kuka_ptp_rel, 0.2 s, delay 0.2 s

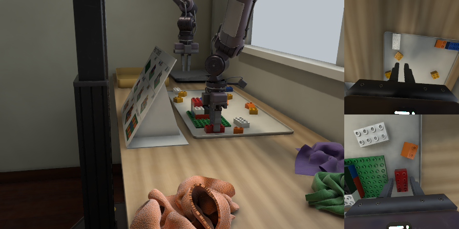R joints 64 37 -125 100 -42 -28 -31, 295 -172 26, 0 -1 -100, -3 -100 1, 45. L joints 80 79 -123 115 -51 -19 -149, 302 349 136, 0 0 -100, 100 1 0, 13. Torso joints 868. Base. Camera -33 -1217 394, 16 94 -29, 99 -17 1

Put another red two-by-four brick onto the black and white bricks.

R: PTP_REL {A1 0.03, A2 -0.03, A3 0.07, A4 -0.05, A5 -0.07, A6 0.20, A7 -0.02}
R: GRIP(7.2)
